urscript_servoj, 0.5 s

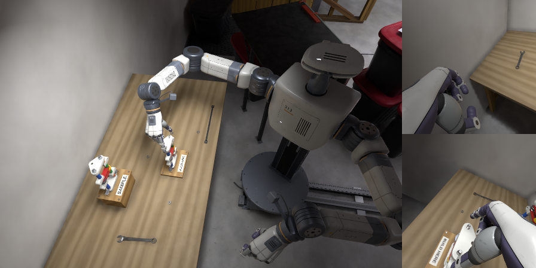R joints 94 77 -82 91 117 -71 -15, 521 -377 219, -16 25 -95, 84 54 0, 64, tips 15 -7 125, 15 100 125, 7 43 74, -10 40 64, -22 39 58. L joints 95 46 -76 96 77 -67 57, 632 138 278, 2 -36 -93, -100 4 -4, 14, tips 17 -26 107, 17 -68 108, 6 -43 74, -10 -40 66, -22 -39 60. Torso joints 605. Base. Camera 840 169 1157, -39 -40 -83, -68 73 -4
servoj([1.6394, 1.3483, -1.4322, 1.5920, 2.0503, -1.2348, -0.2538]) # right
rq_move(85) # right
set_thumb([0.015, -0.007, 0.125]) # right
set_index([0.015, 0.100, 0.125]) # right
set_middle([0.007, 0.043, 0.074]) # right
set_ring([-0.010, 0.040, 0.064]) # right
set_little([-0.022, 0.039, 0.058]) # right
servoj([1.6579, 0.7952, -1.3200, 1.6761, 1.3483, -1.1762, 0.9992]) # left
rq_move(218) # left
set_thumb([0.017, -0.026, 0.107]) # left
set_index([0.017, -0.068, 0.108]) # left
set_middle([0.006, -0.043, 0.074]) # left
set_ring([-0.010, -0.040, 0.066]) # left
set_little([-0.022, -0.039, 0.060]) # left
set_torso([0.605])
set_base([0.000, 0.000, 0.0000])

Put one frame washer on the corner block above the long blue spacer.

servoj([1.6457, 1.3761, -1.4177, 1.6320, 2.0531, -1.2538, -0.2609]) # right
rq_move(111) # right
set_thumb([0.015, 0.002, 0.125]) # right
set_index([0.015, 0.092, 0.125]) # right
set_middle([0.007, 0.043, 0.073]) # right
set_ring([-0.010, 0.040, 0.066]) # right
set_little([-0.021, 0.039, 0.059]) # right
servoj([1.6586, 0.7963, -1.3197, 1.6787, 1.3480, -1.1769, 1.0007]) # left
set_thumb([0.017, -0.026, 0.106]) # left
set_little([-0.021, -0.039, 0.060]) # left
set_base([0.000, 0.000, -0.0001])
